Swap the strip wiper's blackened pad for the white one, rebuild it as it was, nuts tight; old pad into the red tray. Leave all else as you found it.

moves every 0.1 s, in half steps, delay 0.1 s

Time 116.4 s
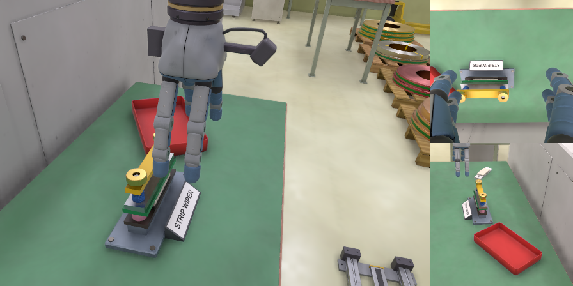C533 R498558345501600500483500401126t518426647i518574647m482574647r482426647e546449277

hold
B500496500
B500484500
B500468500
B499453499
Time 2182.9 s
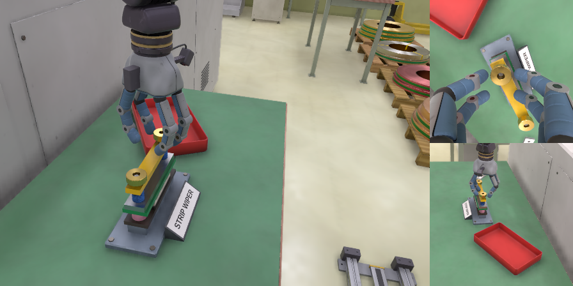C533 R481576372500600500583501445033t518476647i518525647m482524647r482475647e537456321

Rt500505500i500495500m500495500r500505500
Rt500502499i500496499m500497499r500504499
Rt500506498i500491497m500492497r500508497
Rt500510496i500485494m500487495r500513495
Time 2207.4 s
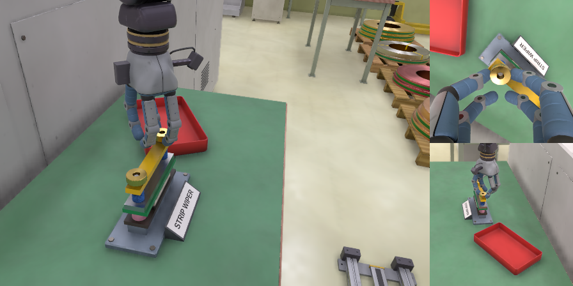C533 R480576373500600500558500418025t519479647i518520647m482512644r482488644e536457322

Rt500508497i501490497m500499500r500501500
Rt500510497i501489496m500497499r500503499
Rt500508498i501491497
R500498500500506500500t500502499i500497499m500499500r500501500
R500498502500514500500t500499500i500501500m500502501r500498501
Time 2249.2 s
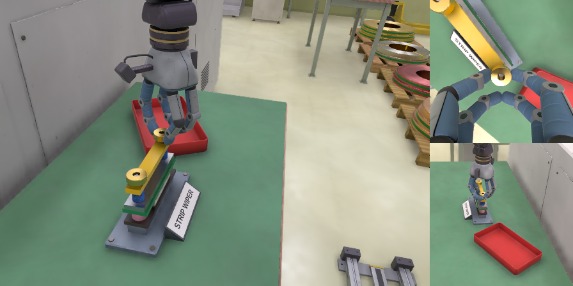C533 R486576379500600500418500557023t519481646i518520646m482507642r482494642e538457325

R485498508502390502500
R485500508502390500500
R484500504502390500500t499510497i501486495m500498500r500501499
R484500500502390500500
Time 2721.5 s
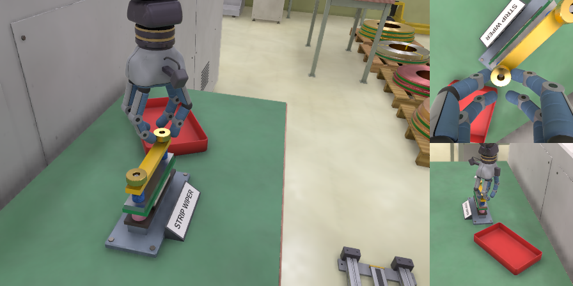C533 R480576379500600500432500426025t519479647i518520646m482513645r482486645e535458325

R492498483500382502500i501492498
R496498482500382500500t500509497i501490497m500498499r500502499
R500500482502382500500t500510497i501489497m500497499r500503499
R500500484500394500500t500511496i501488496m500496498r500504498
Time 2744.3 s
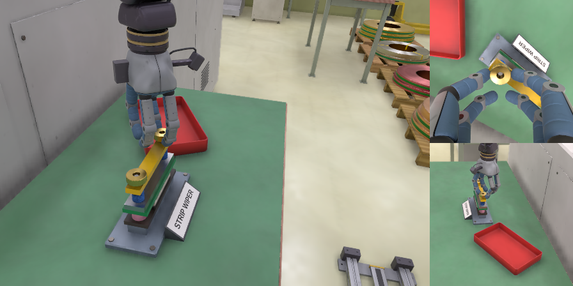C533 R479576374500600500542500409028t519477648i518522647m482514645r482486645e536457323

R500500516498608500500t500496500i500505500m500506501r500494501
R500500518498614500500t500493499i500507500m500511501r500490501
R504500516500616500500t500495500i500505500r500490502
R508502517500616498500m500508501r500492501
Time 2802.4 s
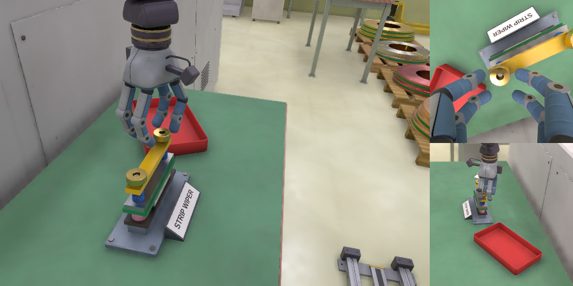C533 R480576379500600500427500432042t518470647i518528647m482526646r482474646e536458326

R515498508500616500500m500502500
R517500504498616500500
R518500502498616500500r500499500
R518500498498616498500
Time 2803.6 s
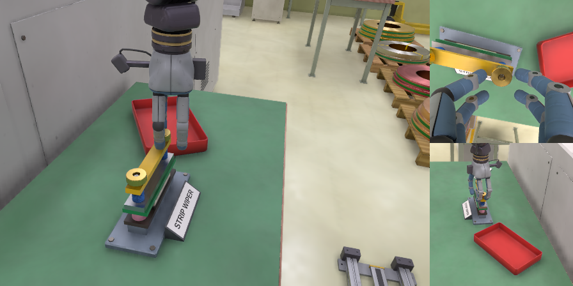C533 R488576375500600500512500599040t519472647i518528646m482528646r482472647e540455322

R494500483498616500500
R490500487498616500500
R486500487498616498500
R485500490500616498500
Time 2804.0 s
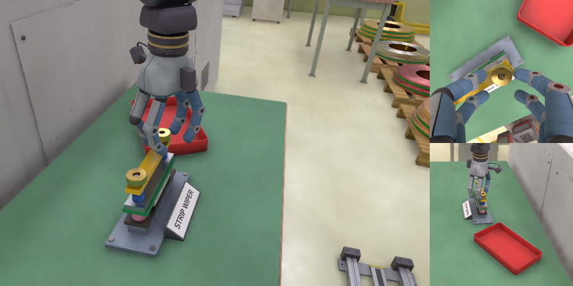C533 R486576373500600500574500568040t519472647i518528646m482528646r482472647e540455321

R483500494500616500500
R484500498500616500500
R484500500498616500500
R484500502498616500500
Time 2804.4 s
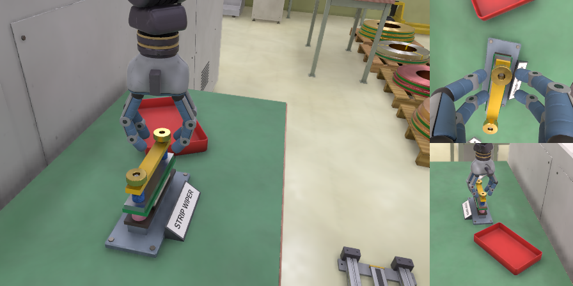C533 R483576371500600500600500493040t519472647i518528646m482528646r482472647e538455321

R486500504500592500500
R492500503500548500500
hold
hold
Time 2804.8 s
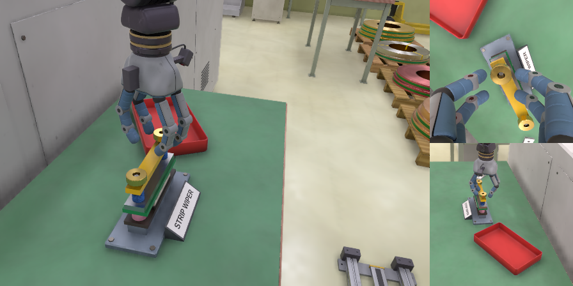C533 R481576372500600500583500444040t519472647i518528646m482528646r482472647e537456321

hold
Rt500504500i500497500m500497500r500504500
Rt500507500i500495500m500493500r500506500
Rt500505500m500494500
Rt500505500i500495500r500506500
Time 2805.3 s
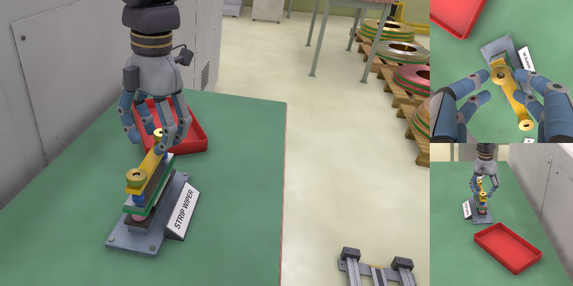C533 R481576372500600500583500445031t519477647i518524646m482523646r482477647e537456321

Rt500505500i500495500m500495500r500505500
Rt500502500i500495500
Rt500503499i500497499m500497499r500504499
Rt500507497i500491496m500492497r500509496
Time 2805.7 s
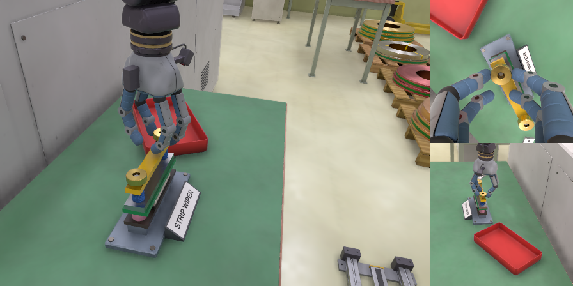C533 R481576372500600500583500445027t519478647i518521647m482519646r482481647e537456321

R500502500t500512496i500485494m500487495r500514494
Ri500484494m500488495r500513494
R500500500500496500500t500513496i500484495m500490497r500509497
R502500500500486500500m500495499
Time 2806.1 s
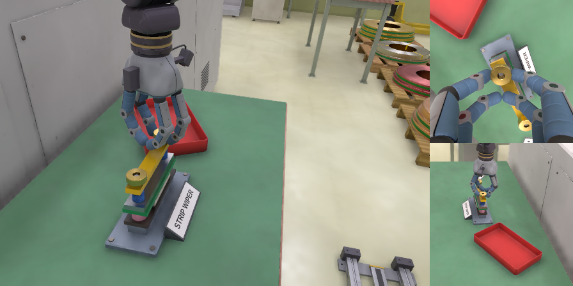C533 R481576372500600500584500445024t519480646i518520646m482508642r482494641e537456322

R506500497500470500500i500483495
R508500497500450500500t500511496i500484495m500498499r500502500
R512500497500426500500t500510497i500486496m500500499r500501500
R514500498500402500500t499508497i500489497m500502501r500498501
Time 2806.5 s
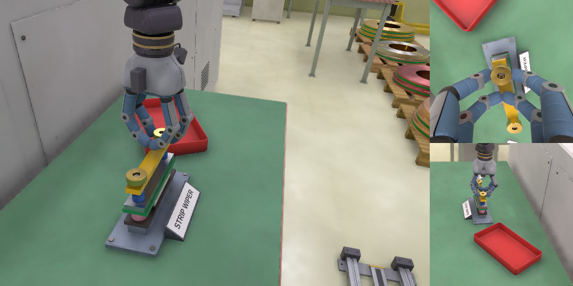C533 R482576372500600500597500476024t519480647i518520646m482507642r482494642e538456321

R516500500502388500500t499507497i500491497m500503501r500497501
R518500502502382500500t499506498i500492498m500504502r500496502
R517498506502380500500t499503499i500495498m500506502r500494502
R513500511500380500500t499506498i500491497m500503501r500498501
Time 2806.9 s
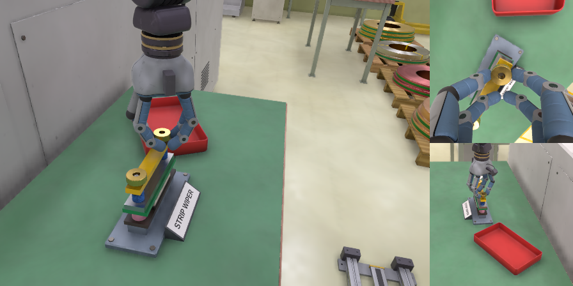C533 R486576372500600500585500553025t519480646i518521647m482511644r482490644e539455321

R512500515500382500500t500507498i500489497m500499500r500501500
R508500517500382502500t500508498i500487496m500496499r500504499
R506500517500380500500t500510497i500485495m500494498r500506498
R502500518502380500500m500495498
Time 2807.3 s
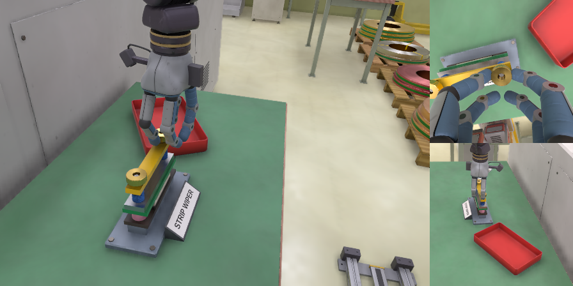C533 R487576375500600500519500598024t519480647i518521646m482510644r482492644e540455322

R500500516502382500500t499509497i500487496m500498499r500502499
R500500516500382500500t499507498i501490497m500502501r500497501
R492500515500382500500t499505499i501492498m500505502r500495502
R489500513502380500500t499504499i501494498m500506502r500494502
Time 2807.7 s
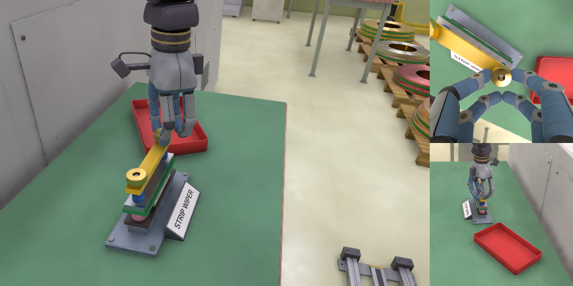C533 R487576378500600500441500580025t519480647i518521647m482510644r482492644e539456324

R487500512502380500500t499503499i501495499m500506502r500494502
R485500508502380500500i501496499m500505501r500495501
R483500506500382500500i501495499
R482500500500382500500t500504498i501494498m500501500r500499500
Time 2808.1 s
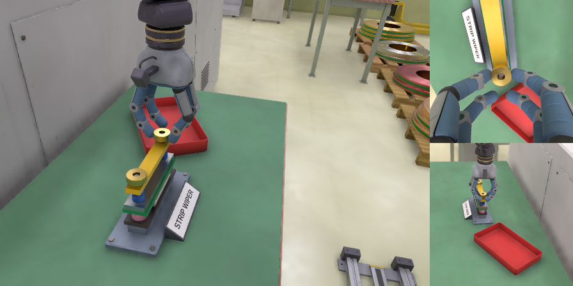C533 R484576380500600500401500510026t518479647i518521647m482516645r482486645e537458326

R482500498500382500500i501494498m500499499r500501499
R483498494502382502500t500507497i501491497m500495498r500505498
R485500490502382502500t500506498i501492497m500497499r500503499
R486498487502380502500t500508498i501491497m500496499r500504499
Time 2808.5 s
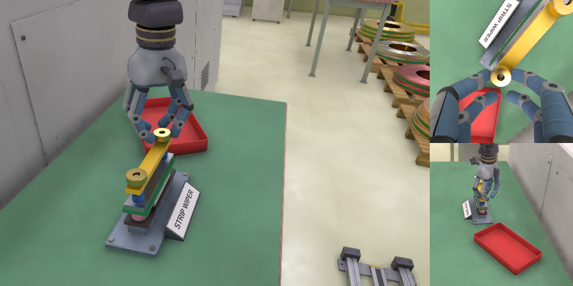C533 R480576379499600500425500434025t519479646i518520646m482513644r482488644e536458325

R490500483500380500500t500506499i501493498m500499500r500501500
R492500483500382500500t499507498i501492498
R496500482502382500500t499509497i501491497m500498499r500502499
R500500482502382500500t499507498i501494498m500501500r500499500
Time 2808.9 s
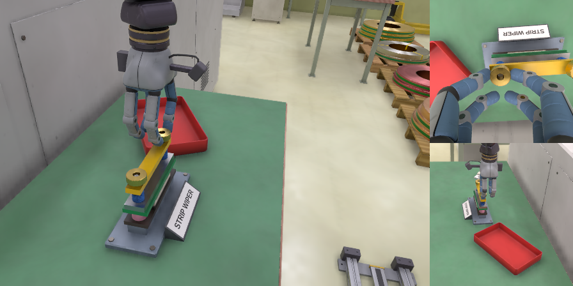C533 R479576376500600500498500400025t519479647i518520646m482512644r482489644e535458324

R500500484500394500500t499508498i501492498m500499500r500501500
R503500488500416500500t499507498i501494498m500502501r500498501
R503500492500444500500i501492498m500500501r500500501
R502500496500474500500i501493498m500501500r500499500
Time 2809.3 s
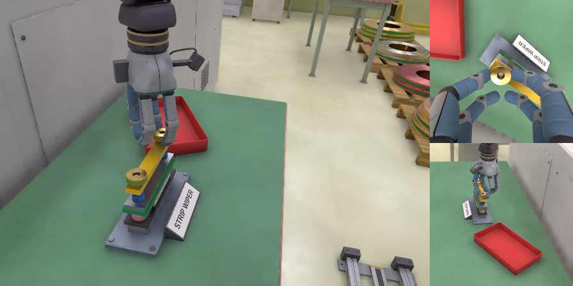C533 R479576373500600500555500417025t518479647i518520646m482512644r482489644e536457322

Rt500506498i501494498m500501500r500499500
Ri501494498
R500500500500500500500t500507498i501493498
R500500500500502500500t500503499i501496499m500499500r500501500
R500500500500508500500t499500500i500499500m500499500r500501500
R500500502500520500500t500499500i500501500m500501500r500499500
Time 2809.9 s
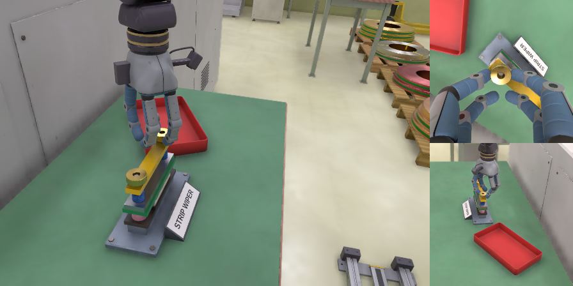C533 R479576373500600500557500418025t519479647i518520646m482513644r482489644e536457322

R498500504500536500500
R497500508500558500500t500499500i500502500m500502500r500498500
R497500512500582500500m500502500r500498500
R498500516498600500500t500496499i500505500m500506500r500494500
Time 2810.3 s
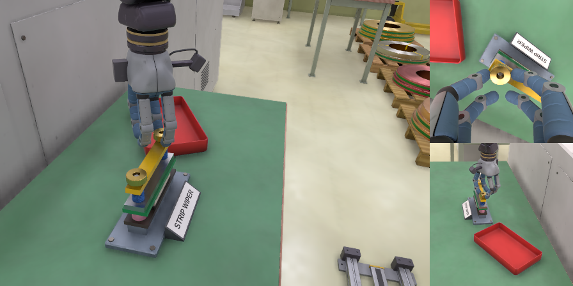C533 R479576374500600500529500404029t518477647i518522646m482514644r482487644e535457323

R500500516498608500500t500493499i500507500m500511501r500488501
R502500516500608500500t500495500i500506500m500511502r500487502
R508500515500608500500t500498500i500503500m500509502r500490502
R510500515498608500500
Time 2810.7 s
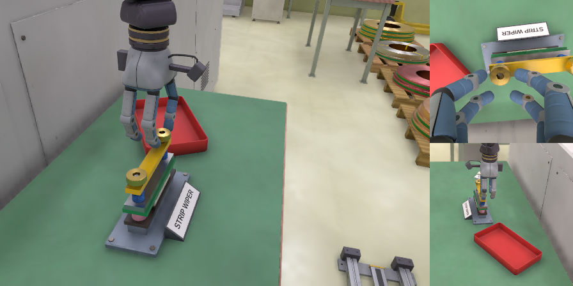C533 R479576378500600500457500410041t518471647i518528646m482524646r482476645e535458325

R512500513498608500500r500497501
R513502509498608498500
R515500506500608498500m500501500
R516500502500608500500
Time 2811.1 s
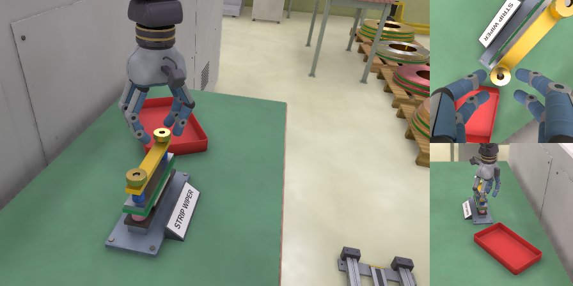C533 R482576380500600500406500465041t518472647i518528647m482527646r482473647e536458326

R516500500500608500500
R516500498498608500500
R516500496498608500500
R515500492500608500500
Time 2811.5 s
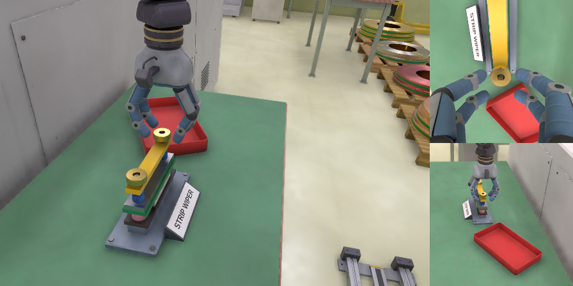C533 R485576380500600500408500539041t518472647i518528647m482528646r482472647e538457325

R513500488500606500500
R509500487500606500500
R506500485498608500500
R505502487498586500500
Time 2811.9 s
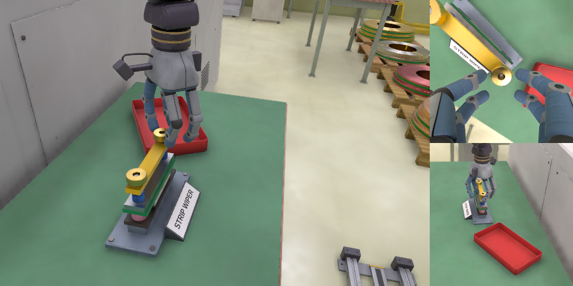C533 R487576378500600501459499591041t518472647i518528647m482528646r482472647e540456323

R501500494500546500500
R500500498
hold
hold
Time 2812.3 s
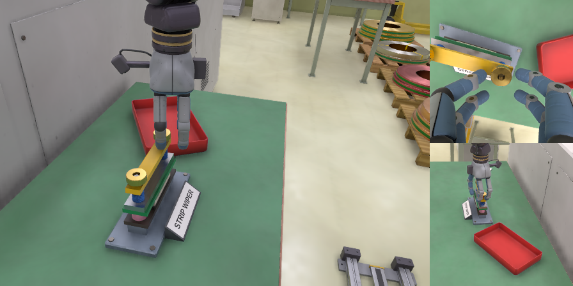C533 R488576376500600501488499599041t518472647i518528647m482528646r482472647e540455323

Rt500503500i500497500m500497500r500504500
Rt500507500i500493500m500495500r500505500
Ri500490500r500505500
Rt500505500i500495500m500495500r500505500
Rt500505500i500495500m500495500r500505500
